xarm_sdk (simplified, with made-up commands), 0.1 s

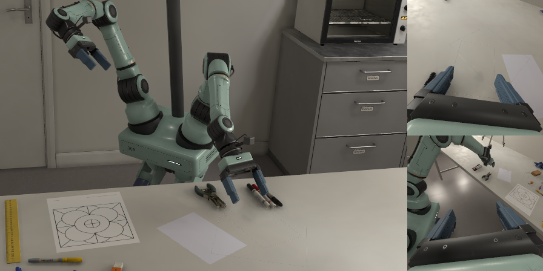R 291 -65 1177, 4 84 -55, 95 14 28, 94. L 434 599 962, 38 69 -62, 88 -48 0, 94. Camera 1875 1197 1826, -81 -43 -41, -49 87 7
right.set_servo_cartesian([290.8, -64.5, 1177.0, 153.2, -52.1, 120.1])
right.set_gripper_position(850)
left.set_servo_cartesian([434.0, 599.0, 961.9, -179.8, -52.0, 60.9])
left.set_gripper_position(850)

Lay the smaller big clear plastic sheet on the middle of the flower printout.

right.set_servo_cartesian([291.2, -64.0, 1176.9, 153.2, -52.1, 120.1])
left.set_servo_cartesian([449.2, 624.6, 943.8, -179.9, -52.1, 61.4])
